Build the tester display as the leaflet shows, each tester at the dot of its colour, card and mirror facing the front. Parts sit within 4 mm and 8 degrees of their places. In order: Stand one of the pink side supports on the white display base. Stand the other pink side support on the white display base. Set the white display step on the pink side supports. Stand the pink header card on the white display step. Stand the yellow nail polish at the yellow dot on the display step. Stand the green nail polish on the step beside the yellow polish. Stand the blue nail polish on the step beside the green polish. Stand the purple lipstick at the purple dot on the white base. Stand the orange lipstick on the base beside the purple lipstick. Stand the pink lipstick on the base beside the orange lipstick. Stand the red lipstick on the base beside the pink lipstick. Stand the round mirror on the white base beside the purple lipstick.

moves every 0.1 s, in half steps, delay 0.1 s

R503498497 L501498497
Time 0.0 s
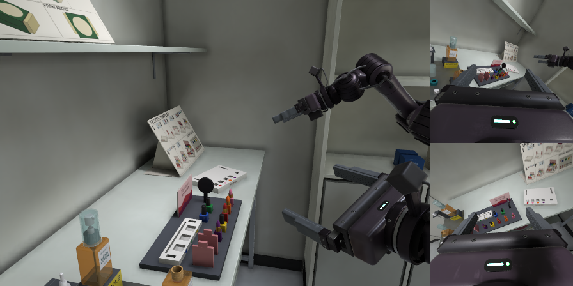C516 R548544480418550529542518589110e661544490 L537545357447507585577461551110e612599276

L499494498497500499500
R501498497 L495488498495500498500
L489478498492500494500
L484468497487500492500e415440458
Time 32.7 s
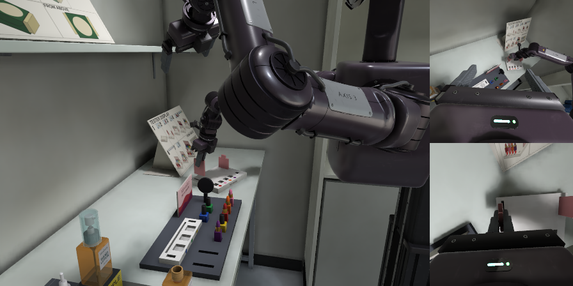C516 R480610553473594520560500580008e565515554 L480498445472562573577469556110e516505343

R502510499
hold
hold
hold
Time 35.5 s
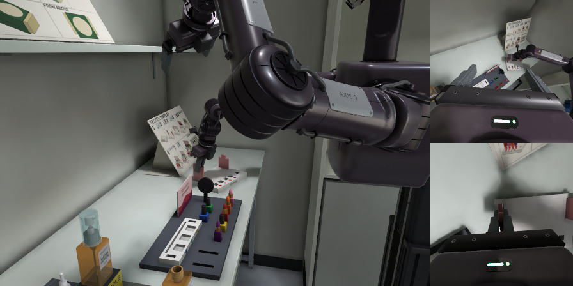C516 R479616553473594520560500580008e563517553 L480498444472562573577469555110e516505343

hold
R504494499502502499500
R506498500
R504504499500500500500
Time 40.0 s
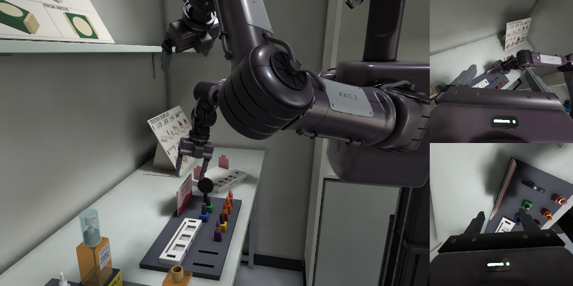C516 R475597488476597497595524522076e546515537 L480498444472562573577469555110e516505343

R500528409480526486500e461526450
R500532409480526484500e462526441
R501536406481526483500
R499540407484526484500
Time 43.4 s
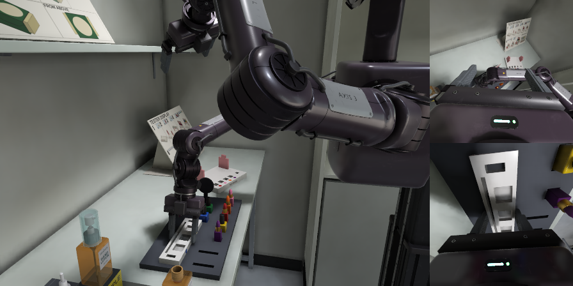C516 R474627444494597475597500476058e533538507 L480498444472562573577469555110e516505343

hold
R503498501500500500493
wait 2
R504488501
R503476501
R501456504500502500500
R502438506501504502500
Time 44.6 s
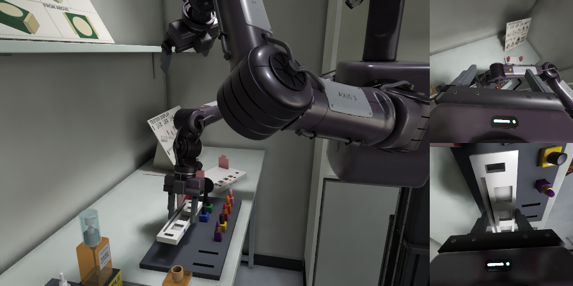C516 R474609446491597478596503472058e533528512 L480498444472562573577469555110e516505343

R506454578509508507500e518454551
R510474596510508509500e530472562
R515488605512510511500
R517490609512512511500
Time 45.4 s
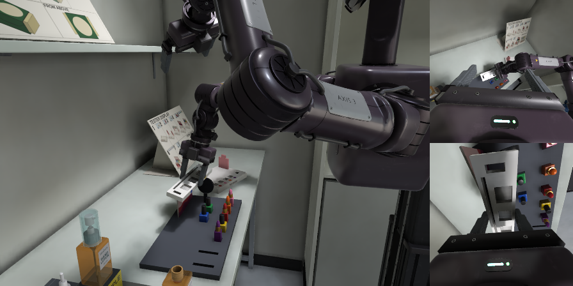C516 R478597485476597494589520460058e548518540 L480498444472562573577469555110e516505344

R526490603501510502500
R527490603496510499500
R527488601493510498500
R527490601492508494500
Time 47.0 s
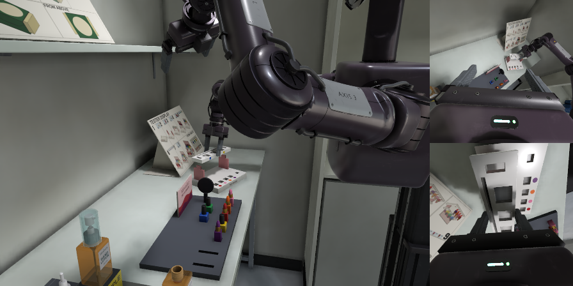C516 R494604570485597479579500439058e573521558 L480498445472562573577469556110e516505343

R504508499
R503500497500500500500
R501496497
hold
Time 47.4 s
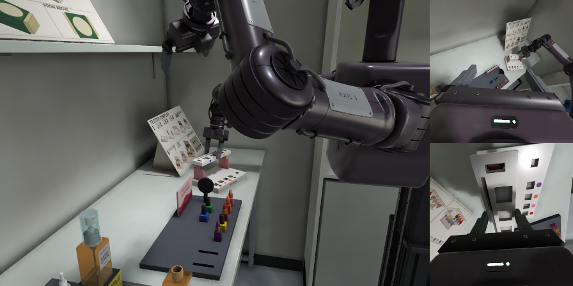C516 R494607571484597480579500439058e573522558 L480498445472562573577469555110e516505343

hold
R500500494
R499504492
R500506494
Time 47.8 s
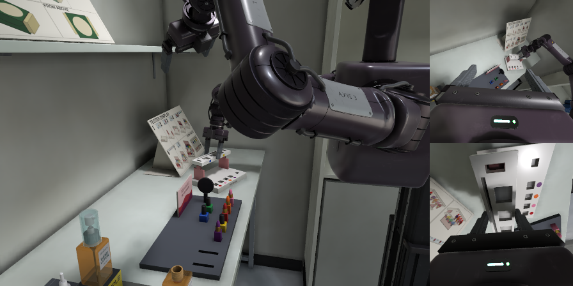C516 R494607571484597480579500439058e572522558 L480498445472562573577469556110e516505343

R501506496
R502506495
R503506497
R504506499
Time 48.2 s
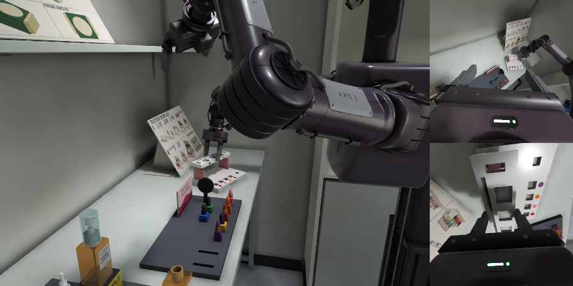C516 R493609570485597479579500439058e572523558 L480498445472562573577469555110e516505343

R503506497
R503508497
R501508497
hold
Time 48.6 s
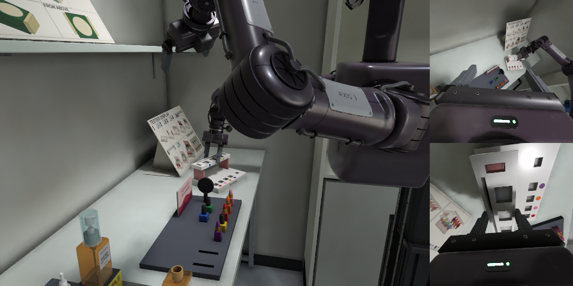C516 R493612570485597480579500439058e571524557 L480498445472562573577469555110e516505343

R503498497
hold
hold
R503500497500500500516
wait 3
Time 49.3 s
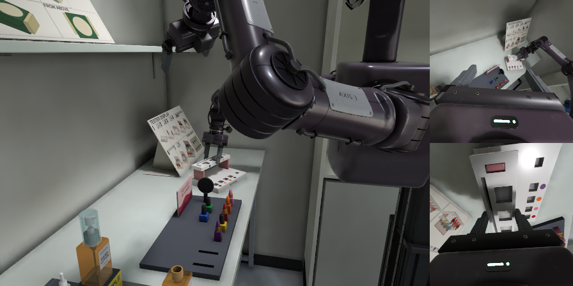C516 R493612570484597480579500439058e571524557 L480498445472562573577469555110e516505343

hold
R501496497
hold
hold
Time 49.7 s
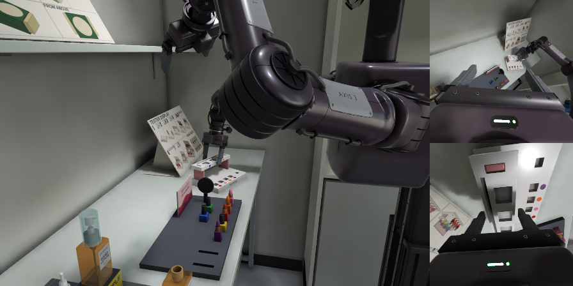C516 R493613570485597479579500439074e571524557 L480498445472562573577469555110e516505343

hold
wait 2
R502498495
R502498493
hold
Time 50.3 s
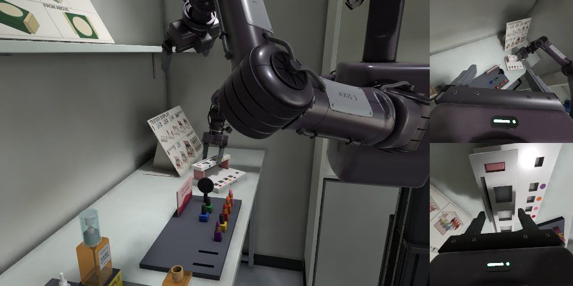C516 R493612570484597479579500439074e571524557 L480498445472562573577469555110e516505343

hold
R503496497
R503488497
R501478497
R499466492500498500500e492480494
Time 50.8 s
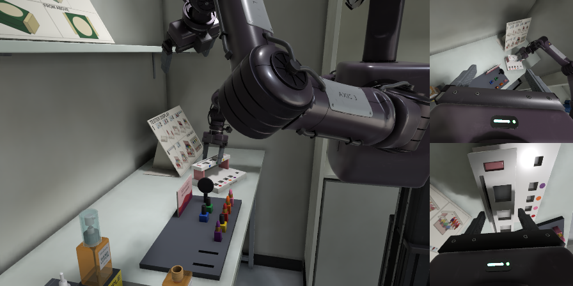C516 R493612570485597479579500439074e572524557 L480498445472562573577469555110e516505343

R495460480503496501489
R487456458506494504500
R482458436510492505477
R476464419518488509500
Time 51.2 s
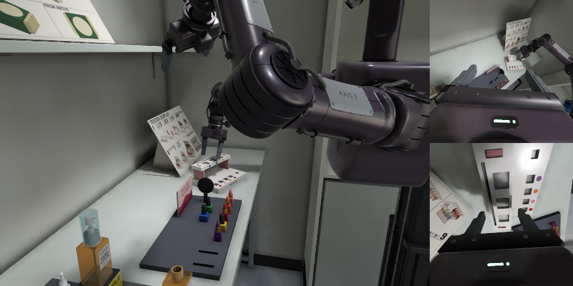C516 R491604566484597481581502441068e573520558 L480498445472562573577469556110e516505343

R471474406521486512485
R471482400521484512500
R471490398518484509488
R469494394508482504500e448494474
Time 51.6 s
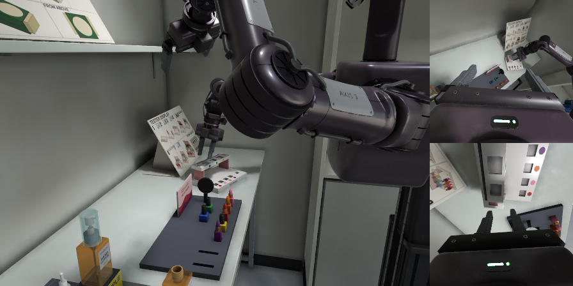C516 R485598547478597493586516451039e574518559 L480498445472562573577469555110e516505343

R471498394497480497500e439490466
R471498394486478490500e433496460
R474498395476478487500
R474500395475480488500
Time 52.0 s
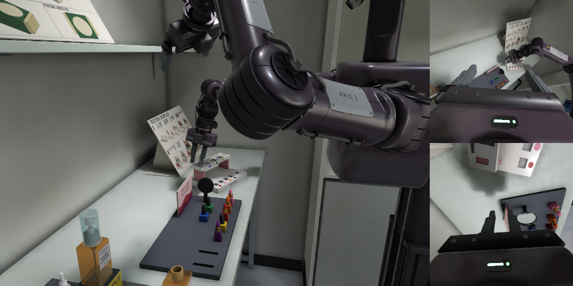C516 R478598524480597489592515464027e562517552 L480498444472562573577469556110e516505343

R476502400475482490500
R478506414480486492500
R483508432488490496500
R489510457493494498500
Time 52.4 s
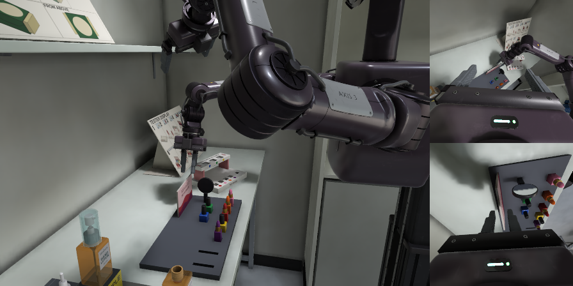C516 R472599502491595470597501475027e550520542 L480498444472562573577469555110e516505343

R497508478
R501506491498498501500
hold
hold
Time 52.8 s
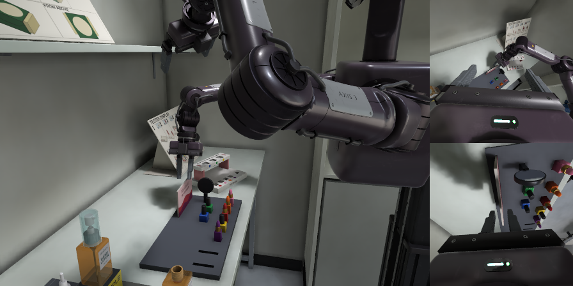C516 R470601496493594467598499479027e546521538 L480498444472562573577469555110e516504343

hold
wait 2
R503498501
R503500503
hold
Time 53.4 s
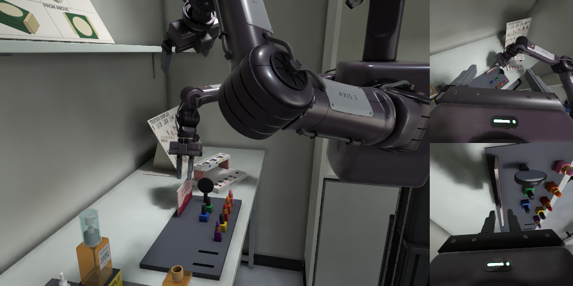C516 R470601496493594467598499479027e546521538 L480498444472562573577469555110e516505343

hold
hold
R504504499
R503512497
R502524499501500502500
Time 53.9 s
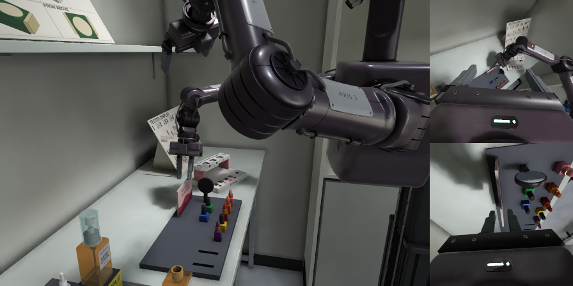C516 R471601496493594467598499479027e546522538 L480498444472562573577469555110e516505343

R502532499
R502534499
R502530499
R502522499
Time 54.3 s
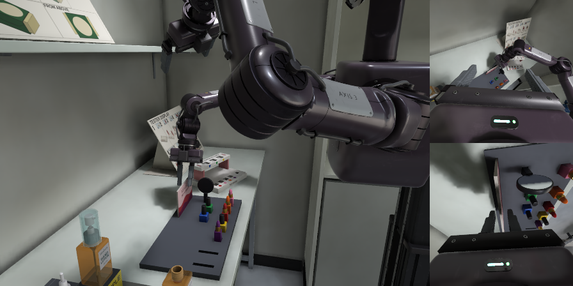C516 R470608496493594467598500479027e546525537 L480498444472562573577469555110e516505343

R504514499
R504506499
hold
hold
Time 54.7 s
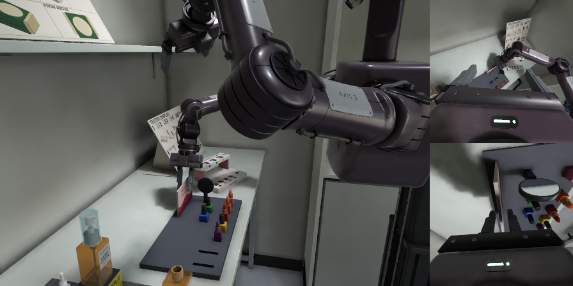C516 R470612496493594467598500479027e546527537 L480498444472562573577469555110e516505343

R503498501500500500473
hold
hold
hold
hold
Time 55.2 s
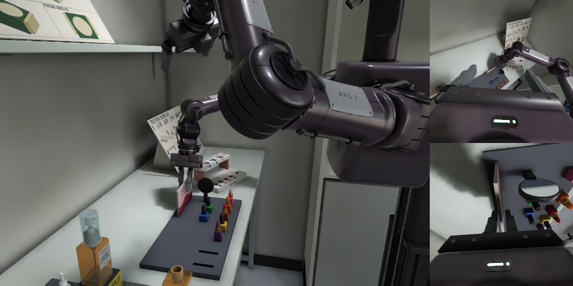C516 R470612496493594467598500479010e546527537 L480498444472562573577469555110e516505343

hold
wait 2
R504490499
R504480499
R503470503
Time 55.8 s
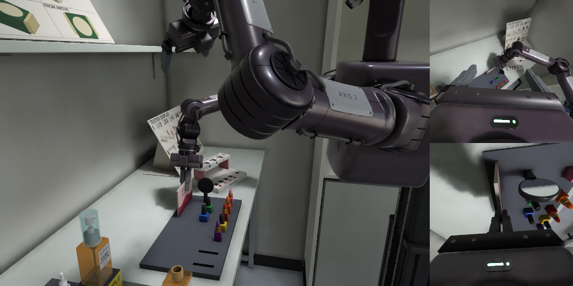C516 R470611496493594467598500479004e546527537 L480498444472562573577469555110e516505343

R506464511500502500500
R510458528505506502500e510474516
R513450550510510505500
R518444570518512509500
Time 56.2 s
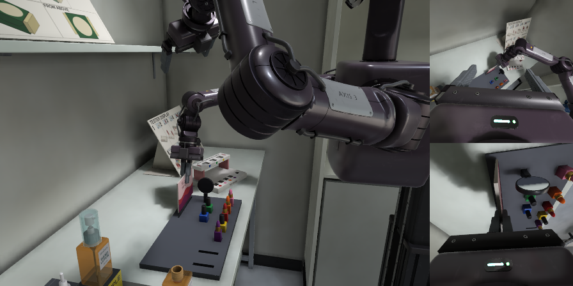C516 R471604499491595469597501477004e548523540 L480498444472562573577469555110e516504343

R520442582524516513500
R520442588524518515500
R521446590524520515500
R520452595520520514500
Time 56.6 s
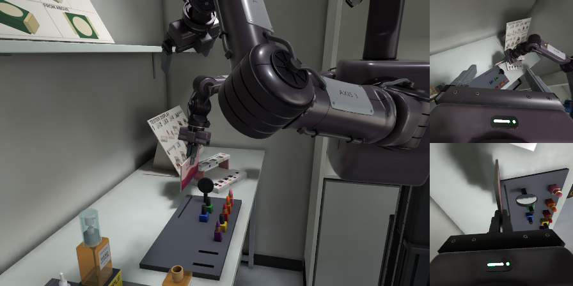C516 R475592516480597485593514467004e559516549 L480498444472562573577469555110e516504342

R524458598513520512500e553484530
R526466599499518504500e549488525
R531474599487516498500e541496520
R530484598476514493500e525490510
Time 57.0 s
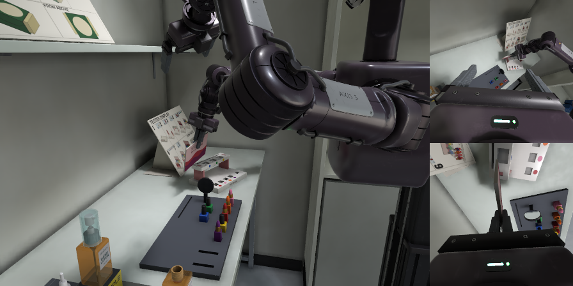C516 R479583538471596497586525455004e571513557 L480498444472562573577469555110e516505343

R531494595473512488500e506482500
R530502591473512488500e486476490
R529510589475510490500e469484483
R523516577485508493500
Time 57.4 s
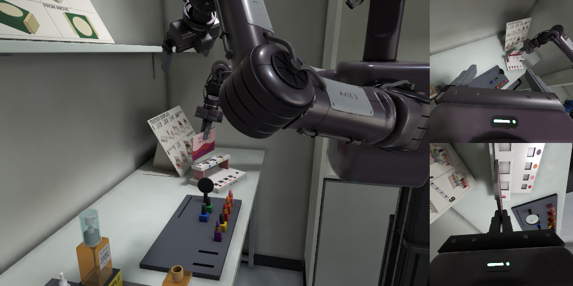C516 R486582559477595481582508443004e575509558 L480498445472562573577469556110e516505343

R517524555492506496500
R512524530497504497500
R508520510
R504510499
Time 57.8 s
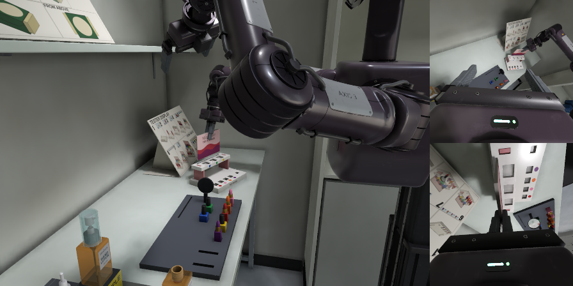C516 R489586573480594473579500439004e570510556 L480498445472562573577469556110e516505343

R502502495
hold
hold
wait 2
R502498495
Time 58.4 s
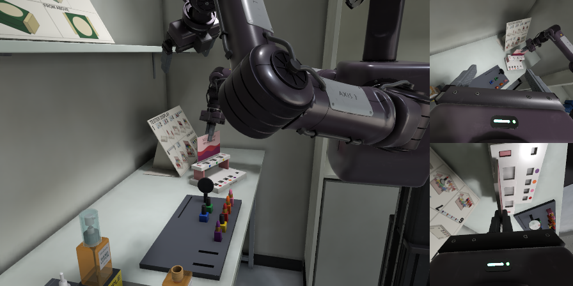C516 R489588573480594474579500439004e569511556 L480498445472562573577469555110e516505343

R502496493
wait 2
R503498497
hold
R503500497499500503500
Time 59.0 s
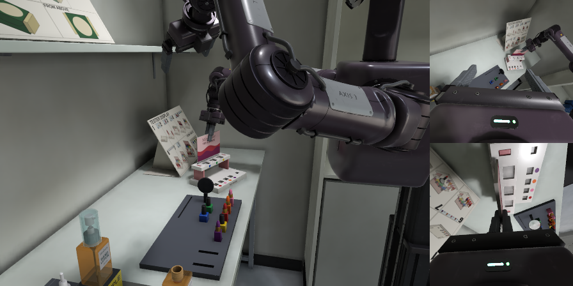C516 R489588573480594474579500439004e569511556 L480498445472562573577469555110e516505343

R501504496497500503500
R501506496
R501506497
R503508497
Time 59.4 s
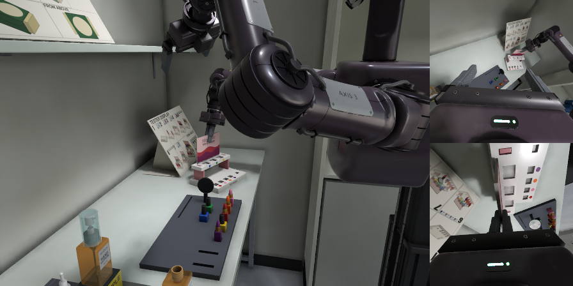C516 R489589572479594472579500439004e570512556 L480498445472562573577469555110e516505343

R503508497
R503506497
R503506497
R503506497
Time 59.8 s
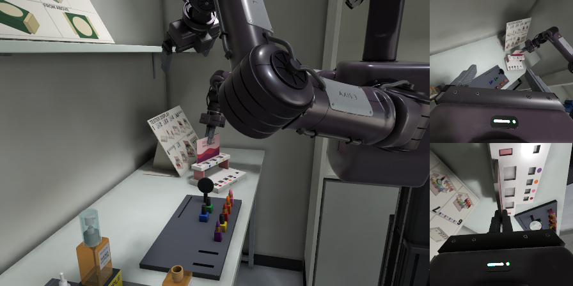C516 R489591573479594472579500439004e570513556 L480498445472562573577469555110e516505343

R503506497
R503504497
hold
hold
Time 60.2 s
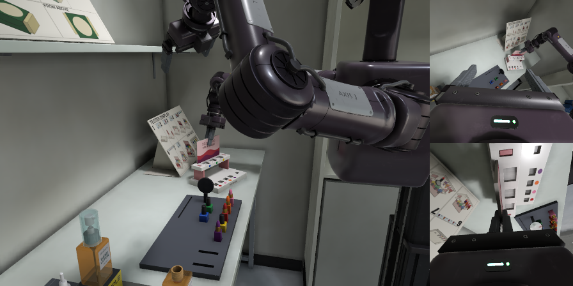C516 R489593573479594472579500439004e569514556 L480498445472562573577469555110e516505343

R503500497500500500525
hold
hold
hold
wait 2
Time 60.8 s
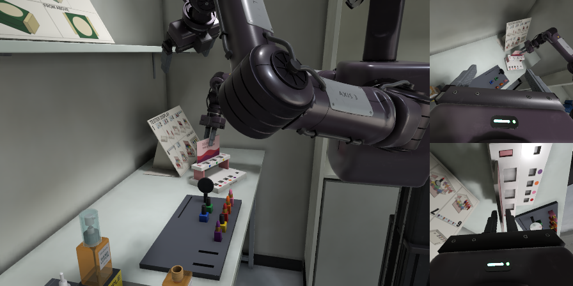C516 R489593573479594473579500439025e569514556 L480498445472562573577469555110e516505343

R502496495
hold
hold
hold
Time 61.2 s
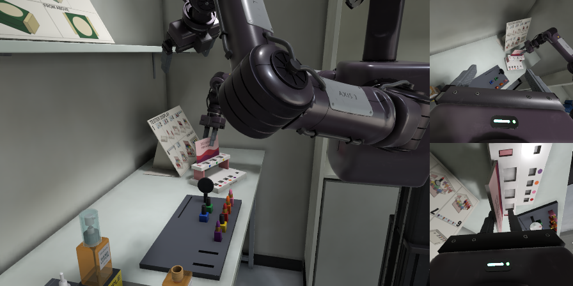C516 R489593572479594472579500439029e570514556 L480498445472562573577469555110e516505343

R501498497500500500471
hold
R503498497
hold
hold
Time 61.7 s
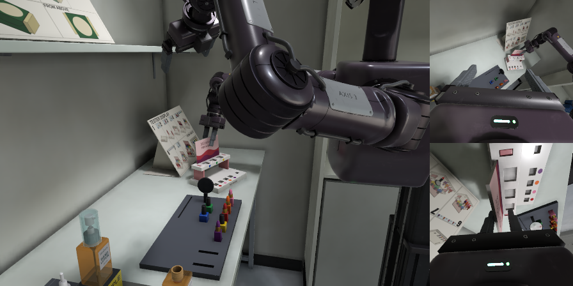C516 R489593573479594472579500439029e569514556 L480498445472562573577469555110e516505343

hold
hold
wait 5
R503498497501500502525
hold
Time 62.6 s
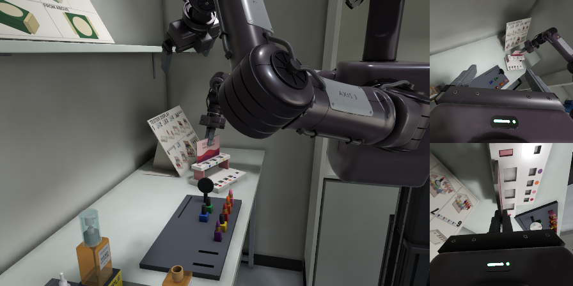C516 R489593573479594472579500439004e569514556 L480498445472562573577469555110e516505343

hold
hold
hold
hold
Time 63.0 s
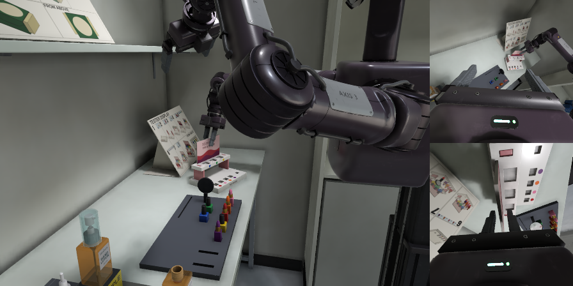C516 R489593573479594472579500439029e570514556 L480498445472562573577469555110e516505343

hold
hold
hold
hold
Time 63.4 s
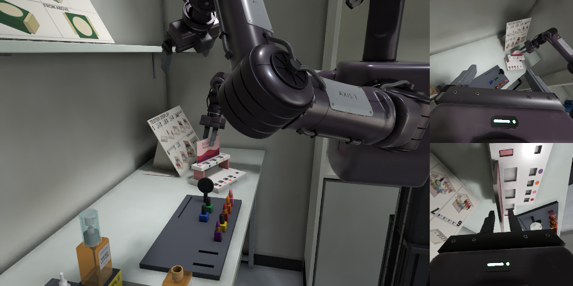C516 R489593573479594472579500439029e570514556 L480498445472562573577469555110e516505343

R503488497
R502476495
R502458495
R502446495
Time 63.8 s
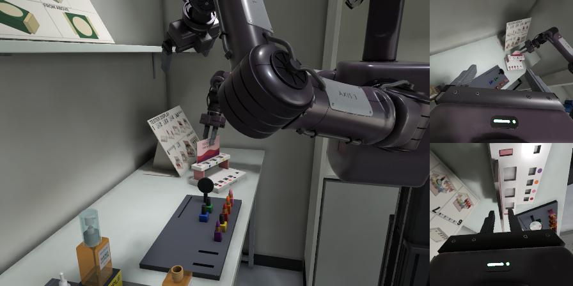C516 R489591573479594472579500439029e570513556 L480498445472562573577469555110e516505343

R505448483503494501500e503470497
R508460470506488504506e523468505
R514474449509482507500
R520484429514476510513
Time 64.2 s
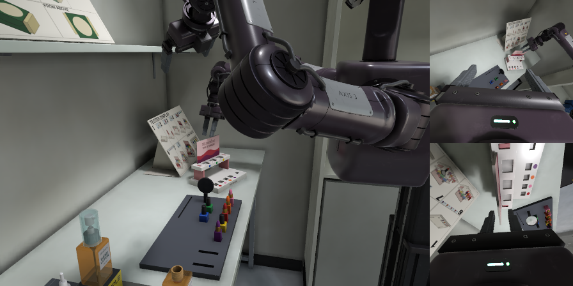C516 R489581569478594473582503443029e574507557 L480498445472562573577469555110e516505343

R520494423517474511500
R520500423518472510500
R517506426518470510500
R515508429519470512500
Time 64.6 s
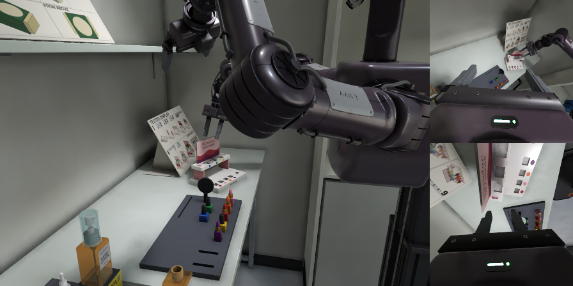C516 R493580554475595481591515461042e585507561 L480498445472562573577469555110e516505343

R517510433520470510500
R515510435520470510500
R514510438520470508500
R515512440520470508500e492488496
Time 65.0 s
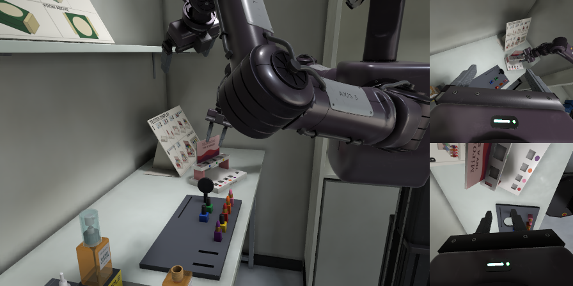C516 R496582540471595489595527486042e589509562 L480498445472562573577469555110e516505343

R513512440519470506500e483490495
R513512440519470506500e476490492
R513516440521470505500e471492491
R514516442520470503500e467494490
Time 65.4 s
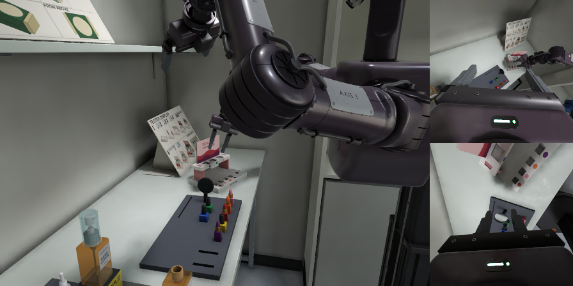C516 R499585527468595497594532512042e587507562 L480498445472562573577469555110e516505343

R513516440518468502500e461490486
R511516441518468502500
R513518440517468500500
R512520437516468498500
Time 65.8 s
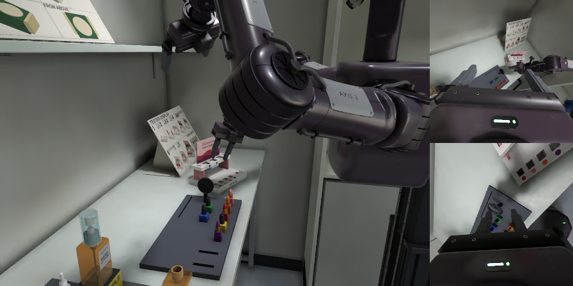C516 R501589514466594503587531538042e579505559 L480498445472562573577469555110e516505343

R510520437516466498500
R509520435515466499500
R508522433514466497500
R508522433514466497500e438488456
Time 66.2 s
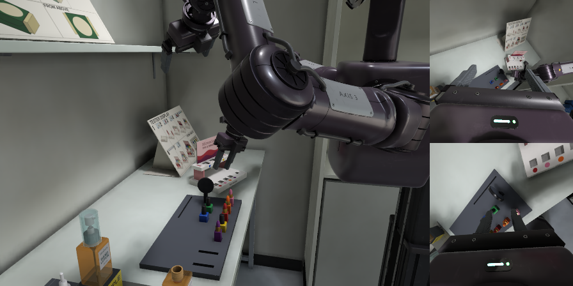C516 R503594500466594506574524563042e567503553 L480498444472562573577469555110e516505343

R505522430512466498500
R504520427512466498500
R503522425511466496500
R502524421511466496500
